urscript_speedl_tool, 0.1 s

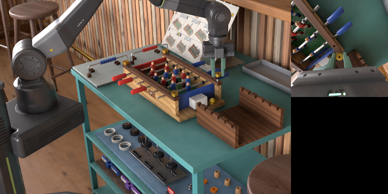R 218 768 1637, 0 100 0, 100 0 -1, 23. Base. Camera 897, -3 46 89, 100 7 0

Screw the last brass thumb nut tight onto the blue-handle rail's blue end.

speedl(in_tool([-0.004, 0.005, 0.011, 0.00, 0.00, 0.00]), a=5)
rq_move(254)
set_base([0.000, 0.000, 0.00])
